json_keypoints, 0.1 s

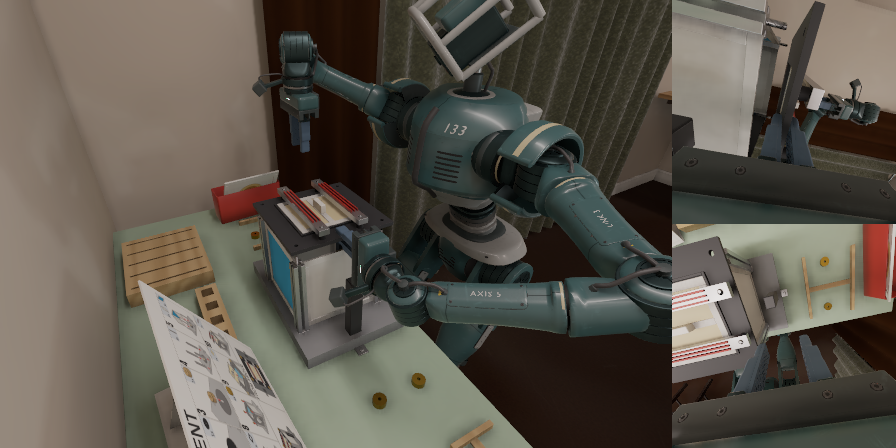R 364 -186 302, 1 -1 -100, 1 -100 1, 40. L 401 89 213, 0 -100 -3, -1 -3 100, 8. Base. Camera 697 615 626, -40 -74 -54, -88 47 0
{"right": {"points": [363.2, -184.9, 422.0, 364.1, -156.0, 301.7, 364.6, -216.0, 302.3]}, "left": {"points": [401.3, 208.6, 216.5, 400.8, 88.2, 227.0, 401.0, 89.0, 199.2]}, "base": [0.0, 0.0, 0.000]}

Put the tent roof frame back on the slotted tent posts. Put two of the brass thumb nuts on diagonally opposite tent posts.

{"right": {"points": [362.6, -184.9, 421.9, 363.4, -156.0, 301.7, 364.0, -216.0, 302.2]}, "left": {"points": [401.1, 209.0, 212.2, 400.6, 88.9, 220.7, 400.7, 89.2, 200.7]}, "base": [-0.2, 0.0, 0.000]}
